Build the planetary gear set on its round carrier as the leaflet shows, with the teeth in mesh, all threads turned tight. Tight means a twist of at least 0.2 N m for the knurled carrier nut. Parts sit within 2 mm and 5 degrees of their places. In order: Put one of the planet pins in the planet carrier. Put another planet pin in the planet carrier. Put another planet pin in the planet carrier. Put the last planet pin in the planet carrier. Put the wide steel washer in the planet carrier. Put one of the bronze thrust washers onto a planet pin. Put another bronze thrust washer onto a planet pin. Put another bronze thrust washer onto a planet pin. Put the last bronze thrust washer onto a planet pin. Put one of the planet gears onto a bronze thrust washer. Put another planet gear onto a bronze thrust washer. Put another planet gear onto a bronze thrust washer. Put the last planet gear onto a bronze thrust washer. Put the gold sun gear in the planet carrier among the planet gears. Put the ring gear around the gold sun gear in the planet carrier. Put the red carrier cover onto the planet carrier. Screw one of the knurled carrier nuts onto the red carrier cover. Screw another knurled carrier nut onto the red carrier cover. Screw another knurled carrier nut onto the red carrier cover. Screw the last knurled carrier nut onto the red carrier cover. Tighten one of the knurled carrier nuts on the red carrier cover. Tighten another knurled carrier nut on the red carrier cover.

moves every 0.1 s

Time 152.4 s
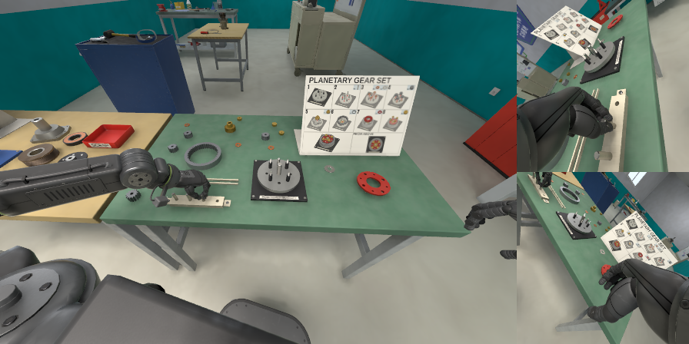C548 R604580283500600500467500594040t513513605i518566605m503565605r490566602l477568592e620541188 L457617331500600500420500439001t513467605i520455606m505452606r492466552l483467547e379557275 E516547

L500498499
L500490499
L500481500r500499499l500499499
L501470500
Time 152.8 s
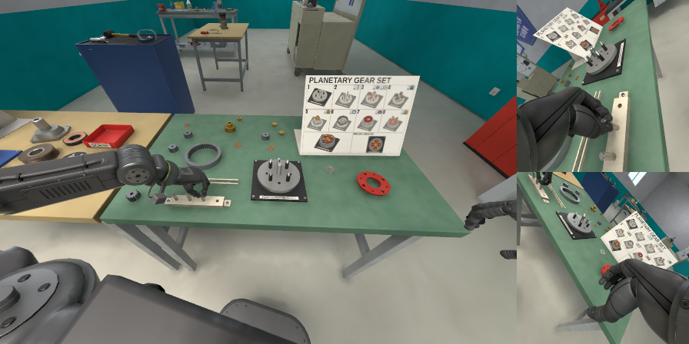C548 R604580283500600500467500594040t513513605i518566605m503565605r490566602l477568592e620541188 L457613331500600500420500440001t513467605i520455606m505452606r492466551l482467546e379556274 E516547

L503463500
L512456503500499500500
L523453507499498500500
L538460512
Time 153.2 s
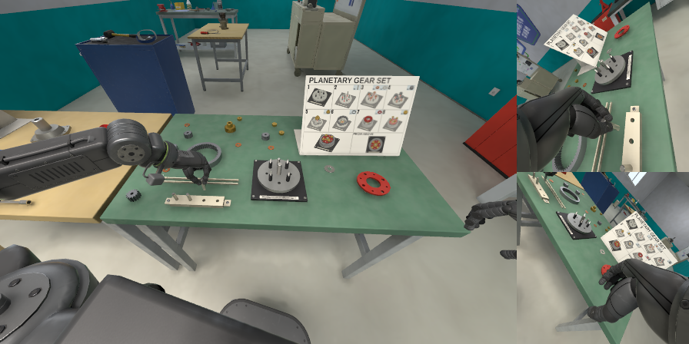C548 R604580283500600500467500594040t513513605i518566605m503565605r490566602l477568592e620541188 L462597333500600500421500438001t513467605i520455606m505452606r492466550l482466545e380556278 E516547

L548471516500498500500e527507558
L556484518500497500500e535506563
L559492519501497500500
L560497519501497500500
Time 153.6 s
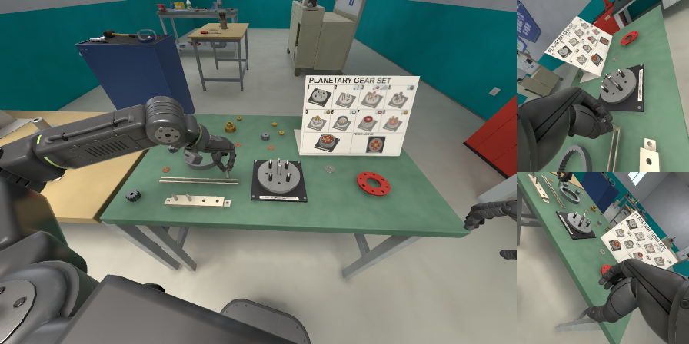C548 R604580283500600500467500594040t513513605i518566605m503565605r490566602l477568592e620540188 L481592340500600499423499436001t513467605i520455606m505452606r492466550l482466545e391558298 E516547

L560499518501497500500
L560499518501496500500
L560500518
L560500519501497499500e558498536
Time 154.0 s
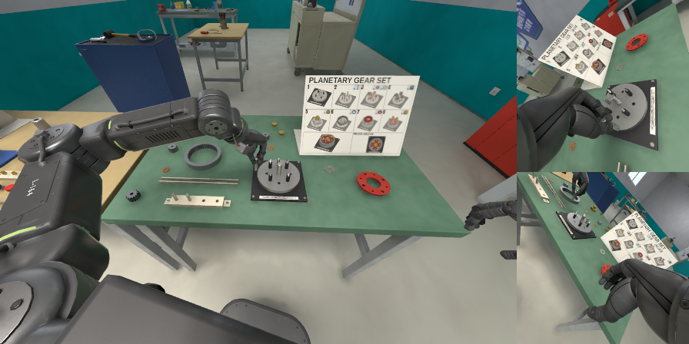C548 R604580283500600500467500594040t513513605i518566605m503565605r490566602l477568592e620540188 L503592346499600499426499433001t513467605i520455606m505452606r492466550l482466545e410560316 E516547

Re500499501 L560501519501497499500e556490530
L559503519501497499500e558490525
L557508518501497499500e557495520
L546522515501497499500
